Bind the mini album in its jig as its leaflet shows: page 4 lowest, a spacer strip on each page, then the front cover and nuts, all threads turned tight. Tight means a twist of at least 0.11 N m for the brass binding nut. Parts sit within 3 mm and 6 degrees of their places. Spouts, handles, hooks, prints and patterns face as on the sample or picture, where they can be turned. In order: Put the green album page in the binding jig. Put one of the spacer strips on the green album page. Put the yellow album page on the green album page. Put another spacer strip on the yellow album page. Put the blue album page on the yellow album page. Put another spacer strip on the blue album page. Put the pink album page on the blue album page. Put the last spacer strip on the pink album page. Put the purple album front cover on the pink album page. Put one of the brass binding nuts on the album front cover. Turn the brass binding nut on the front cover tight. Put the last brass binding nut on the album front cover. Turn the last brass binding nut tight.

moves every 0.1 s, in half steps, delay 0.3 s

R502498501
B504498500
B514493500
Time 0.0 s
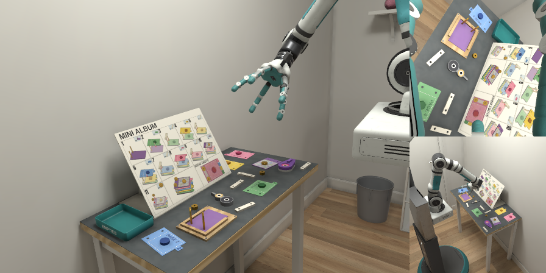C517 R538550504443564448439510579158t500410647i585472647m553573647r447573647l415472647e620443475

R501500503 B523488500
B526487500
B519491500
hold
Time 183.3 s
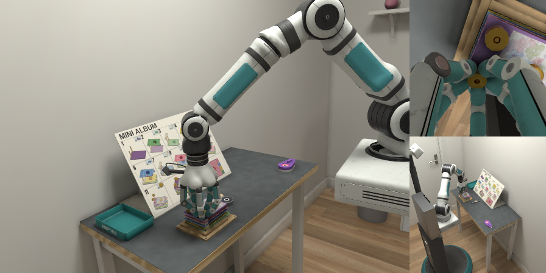C517 R488618455500600500595500531016t500484646i514496646m509513647r490514646l484495646e569494463

R501502498499494502500t500503499i498501499m497497498r502497498l503501499
R501502498499488502500t500499500i500499500m500501500r500501500l499500500
R503502499500482500500i500499500
R503502499500466500500t500499500i500499500m500500499r500500499l499500500
R503498499500448500500t500498500i501500500l499500500
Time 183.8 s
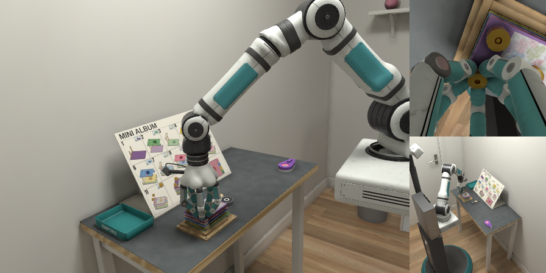C517 R488618454500600500594500535019t500484646i515497647m510515647r490515646l483495646e569494463

R503496499500426500500t500496500i502499500m502501500r498502500l497499500
R503494499499406502500t500497500i503498499m502502500l497499500
R503492499499398502500m502502500r499502500l498499500
R504492499500396500500i501499500m501501500
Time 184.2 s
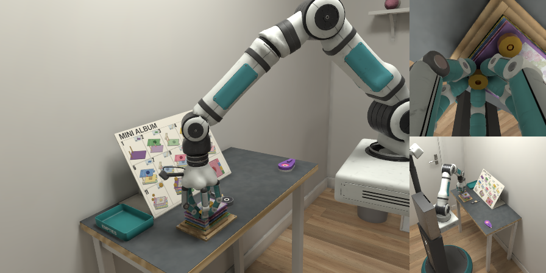C517 R488618454500600500574500567022t500482646i517496647m511516647r488516646l482495646e569494463

R502494501500396500500i502499500m501501500
R502496501500396500500t500499500i502499500
R502498501500396500500i502499500
R504498499500396500500t500498501l499500500
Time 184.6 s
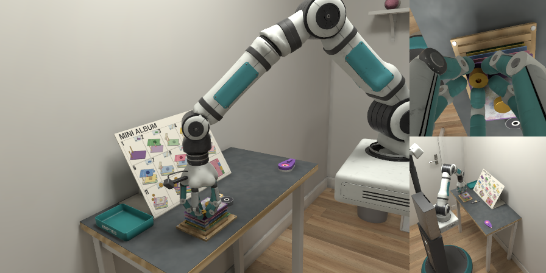C517 R488617454500600500506500600026t500480646i519495647m512518647r487518646l480494646e570493463

R504498499500396500500
R504498501499396502500
R502498501499396502500
R502498501500396500500
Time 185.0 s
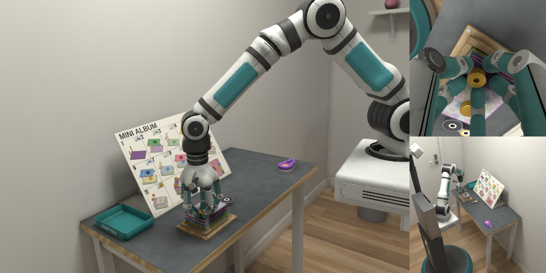C517 R488617454500600500435500576028t500478647i521494646m513518647r487518646l479494646e570493463

R502498501502396501500
R502498501502396501500
R504496501500396500500
R504498501500396500500
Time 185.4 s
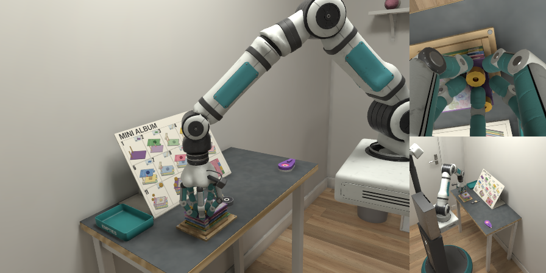C517 R488617454500600500400500508028t500478647i521494647m513518647r487518646l479494646e570493463

R502498501500396500500
R503498499500396500500
R503498499500396500500
R504498501499396502500
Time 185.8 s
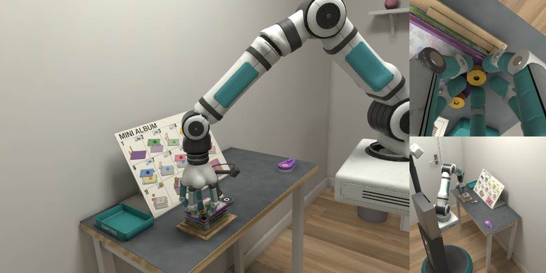C517 R488617454500600500423500436028t500478647i521494647m513518647r487518646l479494646e570493463

R502498501499396502500
R502496501500396500500
R502498501502396501500
R502498501502396501500
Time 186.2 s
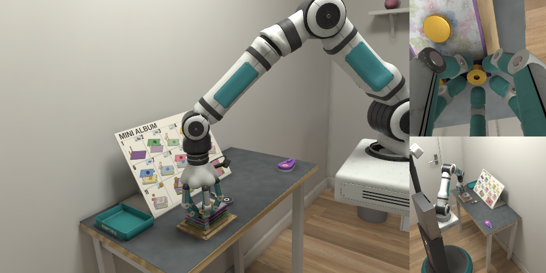C517 R488617454500600499490499400028t500478647i521494647m513518647r487518646l479494646e570493463

R504498501500396500500
R502498501500396500500
R502498501499396502500
R502496501499396502500
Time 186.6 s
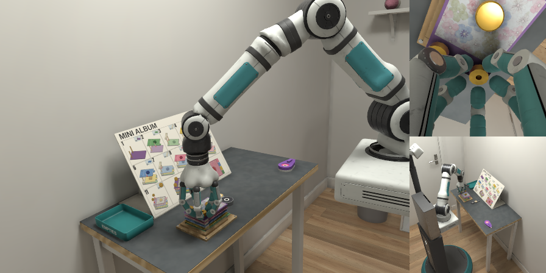C517 R488617454500600500563500422028t500478647i521494647m513518647r487518646l479494646e570494463

R504496501500416500500
R502498501500456500500
hold
hold
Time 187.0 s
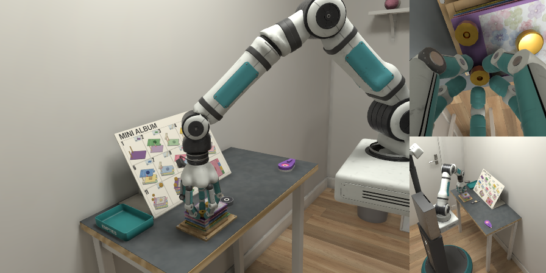C517 R488617454500600500599500483028t500478647i521494647m513518647r487518646l479494646e570493463

hold
Rt500503500i497501500m498497500r501498500l503500500
R504498501500502500500t500505500i495501500m497495500r502497500l504501500
R504498501500510500500t500505500r502497500l504501500
R502498501500520500500t500505500i495501500m497495499r502496500l505501500
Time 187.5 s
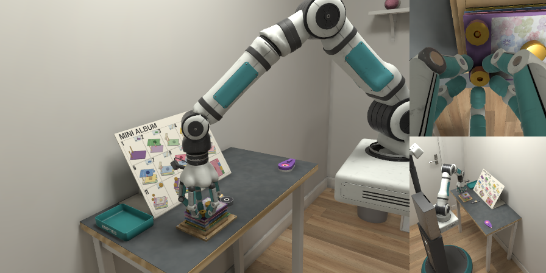C517 R488617454500600500599500489027t500478647i520494647m512518647r487518646l479494646e570494463

R503498499500538500500t500505500i500500499m500499499r502496500l505501500
R504498499500558500500t500505500i500500499m500500499r503496500l505502500
R504498499500578500500t500502499i495502498m496496498r501498499l502501499
R504498501500594500500t500505496i489504495m492491495r504495496l507502495
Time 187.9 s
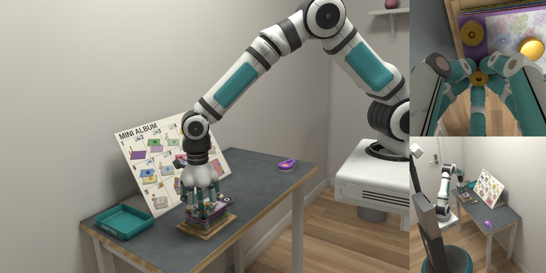C517 R488617454500600500596500473019t500484647i517494647m511515648r489514647l484495647e570494463

R504498501500602500500t500509494i485506493m489487492r507490493l511504493
R504498499500604500500t500511494i485506492m489487491r508490492l513504492
R503498499500604500500m490488492r508490493
R503498499500604500500
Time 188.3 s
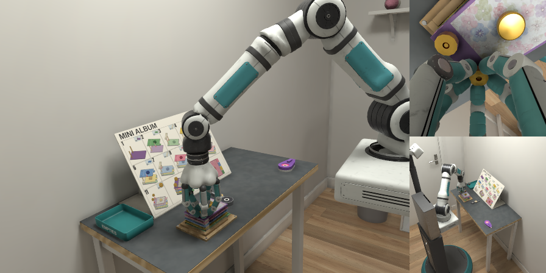C517 R488617454500600500559500419016t500485647i516494647m511513647r490513646l485495646e570493463

R503496499500604500500l512505493
R503496499500604500500
R503498499499604502500
R503498499499604502500
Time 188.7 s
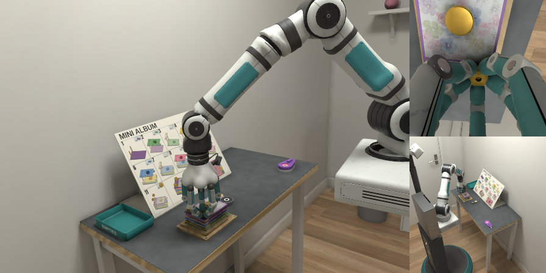C517 R489617454500600500486500401016t500485647i515495647m511513647r490513646l486494646e570493463

R501498498498604499500
R501498498498604499500
R501498498500604500500
R501498498500604500500
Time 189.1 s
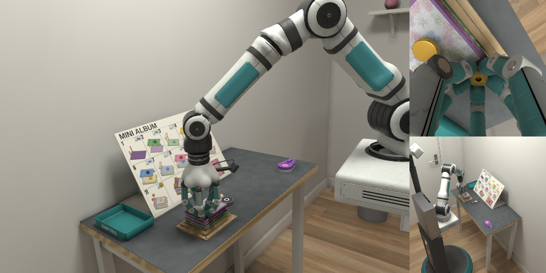C517 R489617454500600500421500439016t500485647i515495647m511513647r490513646l486494646e570493463

R501498498500604500500
R500498500500604500500
R502498501499604502500
R502498501499604502500
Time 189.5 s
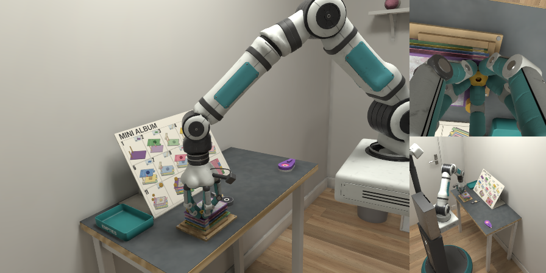C517 R489617454500600500401500512016t500485647i515495647m511513647r490513646l485495646e570493463

R502498501500604500500i486504493m490489492r508491493
R500498500500604500500
R500498500500604500500
R502498501500604500500
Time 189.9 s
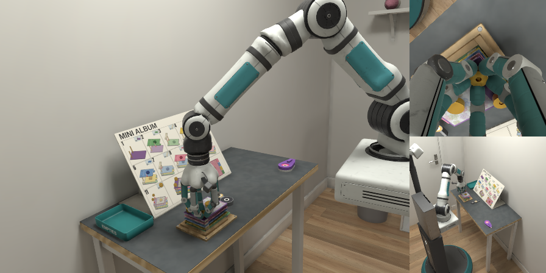C517 R489617454500600500438500578016t500485647i515495647m510513647r490513646l485495646e570493463

R502498501500604500500
R502498501499604502500
R502498501499604502500
R502498501500604500500
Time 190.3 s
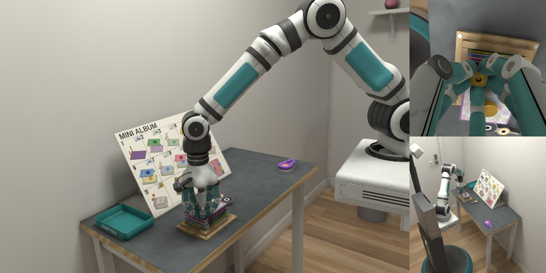C517 R488618454500600500510500599016t500486646i515495647m510514647r490513646l485495646e570494463

R502498501500604500500
R502498501500604500500
R504498501498584499500
R504498501498544499500r509490493l512506493
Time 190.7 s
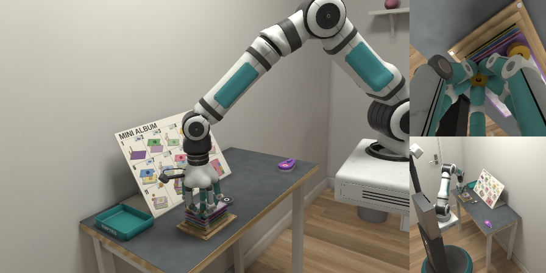C517 R488618454500600500577500564016t500486646i515495647m510514647r490514646l485495646e570493463

R504498501500512500500t500508495i489503493m491490493r508492494l510505494
Rt500506496i491503495m492492494r507494495l508504495
hold
hold
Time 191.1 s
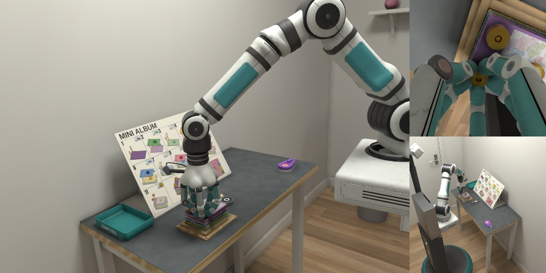C517 R488618454500600500595500530016t500486646i515495647m510514647r490514646l485495646e570493463

hold
hold
R504496501
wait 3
R502498501500498500500t500504498i495502497m496495497r504496497l505502497
R502498501500494500500t500501500i499500500m500499500r500499500l501500500
R502498501500488500500t500499500i501500500m500501500r500501500l499500500
R502498501499480502500r500501500
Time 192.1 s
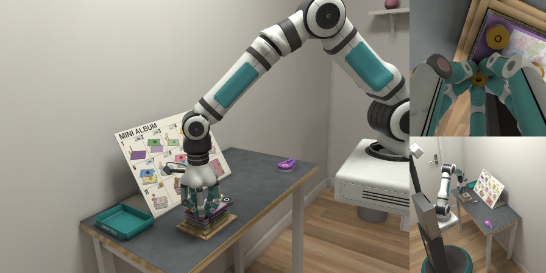C517 R488618454500600500595500531017t500485646i515495647m510514647r490514646l485495646e570493463

R504498501499466502500t500499499i501500499m500501499l499500499
R504496501500450500500t500499500i501499500m501501500r500501500
R504498499500426500500t500496500i504498500m503503500r498503500l496499500
R504498499500406500500t500496500r498504499
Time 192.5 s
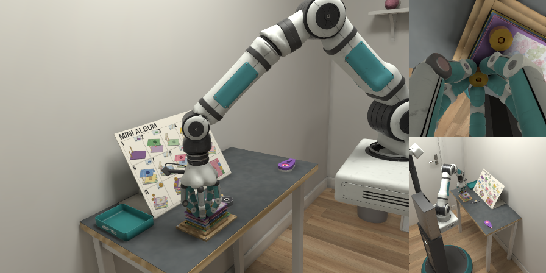C517 R488618454500600500591501542020t500484646i517494647m511516647r489515646l483494647e570493463

R504498501500398500500i502499500r498503499l498499500
R502498501500396500500t500498500i501500500r499501500l499500500
R502498501500396500500m500500499r500499501
R502498501499396502500m499499500
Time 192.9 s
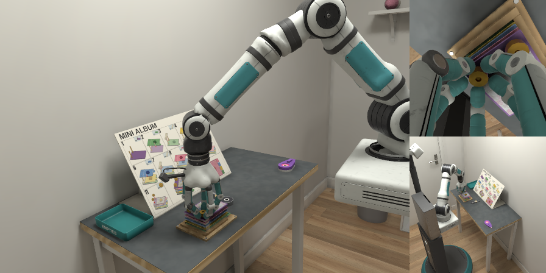C517 R489617454500600500552500585027t500480646i520493647m513518647r487518646l480494646e570493463

R502498501499396502500
R503498499500396500500t500499500
R504498499500396500500
R504498501500396500500
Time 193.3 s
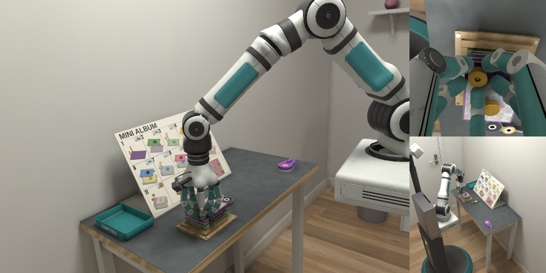C517 R489618454500600499478500597028t500479646i520493647m513518647r487518647l480494646e570493463

R502496501500396500500
R502498501500396500500
R502498501499396502500
R504498501499396502500
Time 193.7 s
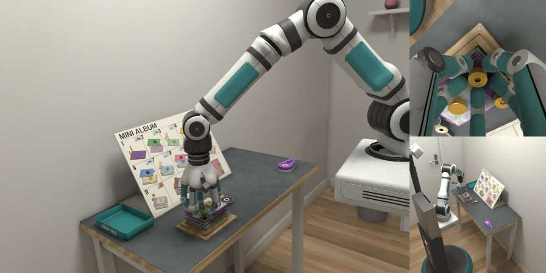C517 R489618454500600500416500554028t500478646i520493647m513517647r487517647l480494646e570493463

R504496501502396501500
R502498501502396501500
R503498499500396500500
R502498501500396500500
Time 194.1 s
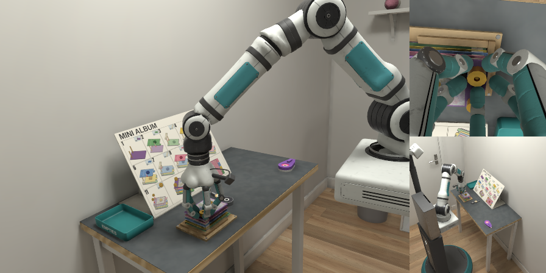C517 R489618454500600499402500479028t500478646i520493647m513517647r487517647l480494646e570493463

R502498501500396500500
R502498501499396502500
R504498501499396502500
R504496501500396500500
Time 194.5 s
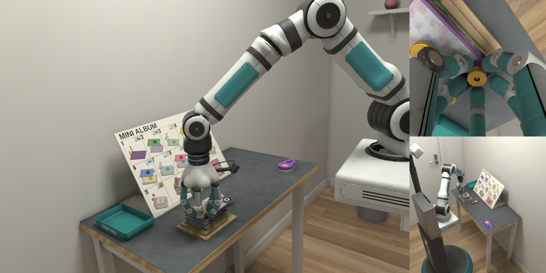C517 R489617454500600500445500417028t500478646i520493647m513517647r487517647l480494646e570493463

R502498501502396501500
R502498501502396501500
R502498501500396500500
R502498501500396500500
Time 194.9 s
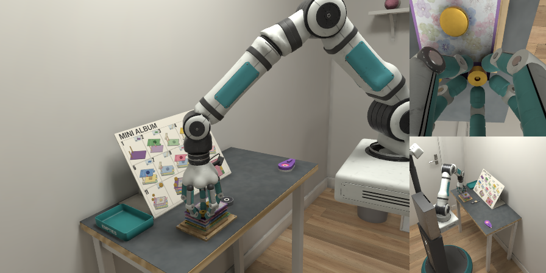C517 R489617455500600500519500402028t500478646i520493647m513517647r487517647l480494646e570493463

R502498501499396502500
R503496499499394502500
R504496499500414500500
R504498501500456500500
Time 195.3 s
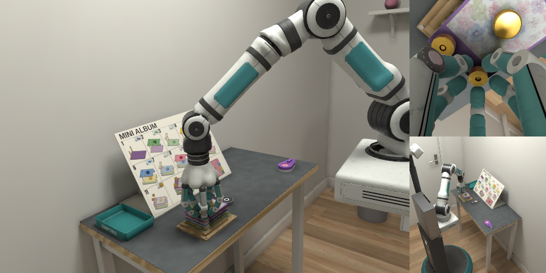C517 R489618455500600500582500443028t500478646i520493647m513517647r487517647l480494646e570493463

hold
R502498501
hold
Rt500502500i497501500m498497499r502498500l502500500
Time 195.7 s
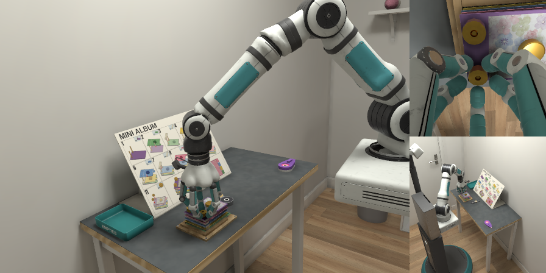C517 R489617455500600500599500489028t500478646i520493647m513517647r487517647l480494646e570493463

R502498501500502500500t500504500i495502500m496495499r503496500l504501500
R502498501500506500500r503496500
R502498501500512500500t500504500i495502500m497496500r503496500l504501500
R502498501500526500500t500504500i499501500m500501500r501500500l504501500
R502498501500546500500t500504500l504501500
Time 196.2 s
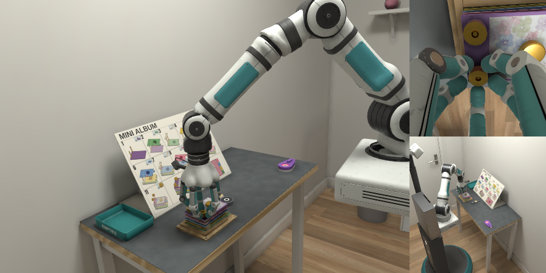C517 R489618454500600500599500488022t500481646i517494647m511515647r489515647l482494646e570493463

R504498499500566500500t500501500i495502498m497496498r503496498l503501499
R504498499500586500500t500504498i490504495m493491495r506490495l507502496
R504498501500598500500t500507495i485506491m491487492r509487492l512503492
R504498501500604500500t500509495i484507491m491487492r509487492l513504492
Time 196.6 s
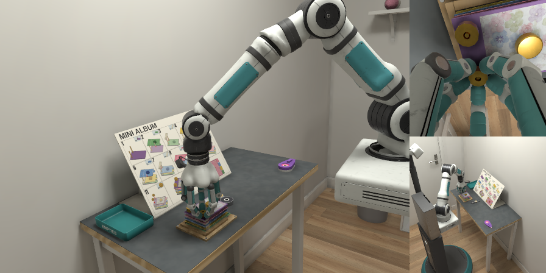C517 R488617455500600500593500463019t500484647i517494648m511515647r490515647l484495647e570493463

R504498501500604500500t500508495i485507491m491488492r509489492
R503496499500604500500r509489492
R503496499500604500500i486508491
R503498499500604500500
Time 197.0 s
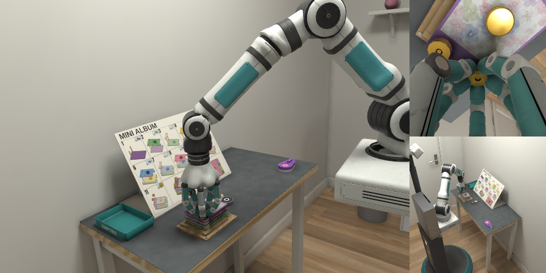C517 R489618455500600500544500410016t500484646i515493647m509513646r490513647l485496646e570493463

R504498499500604500500
R504496499500604500500
R502498501500604500500i487509492l513503493
R502498501500604500500
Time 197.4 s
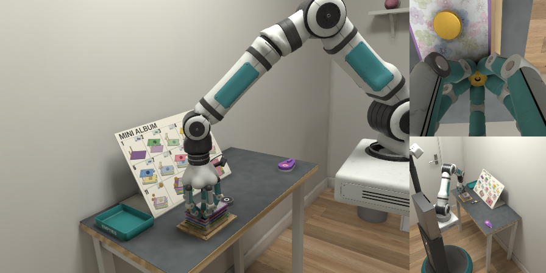C517 R489618454500600500469500405016t500484646i515493647m509513646r490513647l485496646e570493463

R503498499498604499500
R503496499498604499500
R502498501500604500500
R502498501500604500500
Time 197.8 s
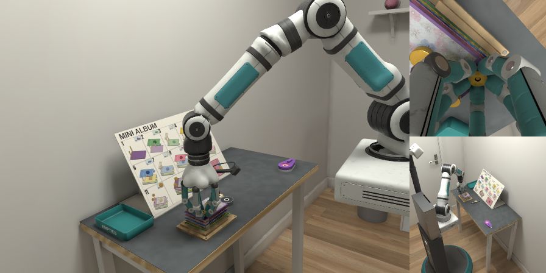C517 R489618454500600500411500454016t500484646i515494647m509513646r490513647l485495646e570493463

R503496499500604500500
R503498499500604500500m493488492r510490492l514503492
R503498499500604500500
R502498501500604500500
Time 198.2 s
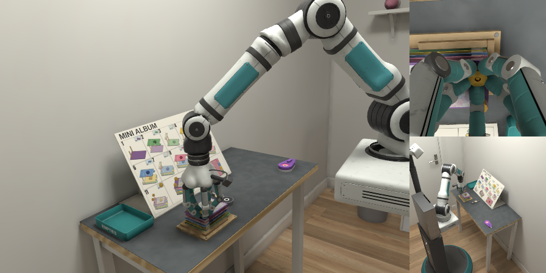C517 R489618454500600500404500529016t500484646i515494647m509513646r490513647l485495646e570493463

R502498501500604500500
R502496501500604500500
R502496501499604502500
R502498501499604502500
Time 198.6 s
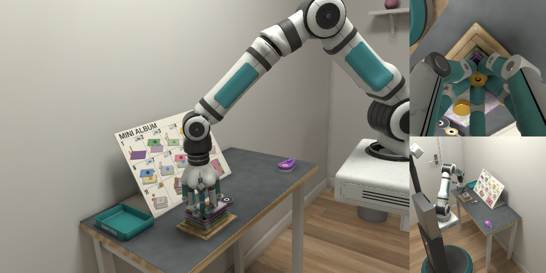C517 R489618454500600500452500588016t500484646i515494647m509513646r490513646l485495646e570493463

R502498501500604500500
R504498501498604499500
R504498501500604500500
R504498501500606500500
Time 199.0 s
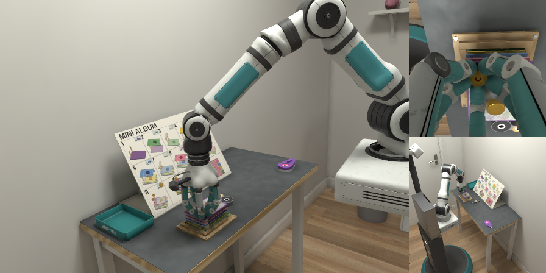C517 R489618454500600500527500596016t500484646i515494647m509513646r490513646l485495646e570493463

R502498501500602500500
R502498501500570500500
R502498501500528500500
Ri486510491m492489493r510491493l514502492
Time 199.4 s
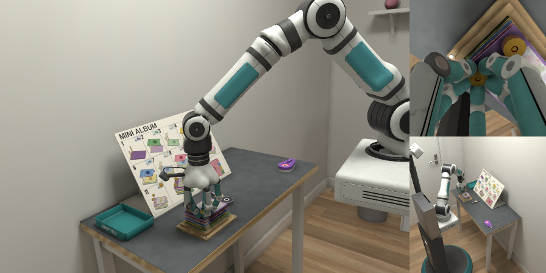C517 R489618454500600500587500549016t500484646i515494647m510513646r490513646l485495646e570493463

hold
Rt500507496i488507492m493490494r509492494l512502493
R504496501500498500500t500503499i495503498m497496498r504496498l505501498
R504496501500494500500t500499500i500499500m500499500r500499500l499500500
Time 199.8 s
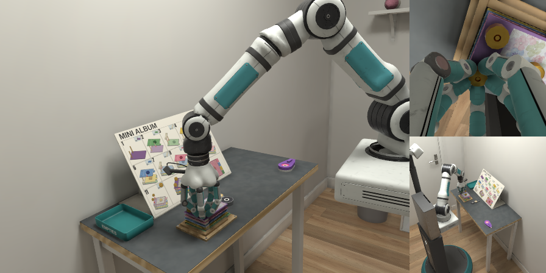C517 R489618454500600500596500529016t500484646i515494647m509513646r490513646l485495646e570494463

R502498501499490502500m501500500r500500499
R502498501499484502500t500499499i501500499m501500499r500501499
R503498499500468500500m501501499r500501499l499500499
R503498499500452500500t500498500i502500500m501502500r499502500l498499500
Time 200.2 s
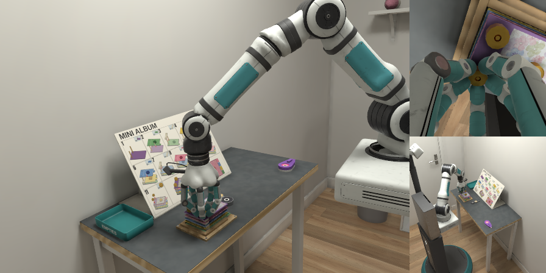C517 R489618455500600500595500532018t500483646i516493648m510514647r489513647l484495647e570493463

R502498501500430500500t500497500i504499500m502503500r499503500l497499500
R502496501500410500500i503499500
R502498501500400500500t500499500r499502500
R502498501499396502500t500499501i502500500l498500500
